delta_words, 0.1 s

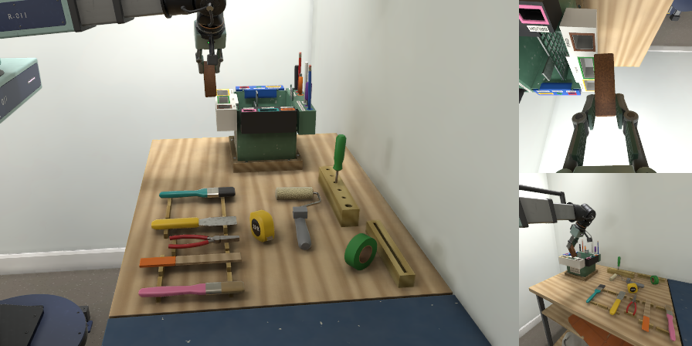R -130 281 1309, -10 82 57, -98 0 -18, 27. Base. Camera 560, 0 41 91, 100 0 0

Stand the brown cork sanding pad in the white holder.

R right 27 up 3 near 20 tipaway 16 cw 3 tipleft 2 close 27
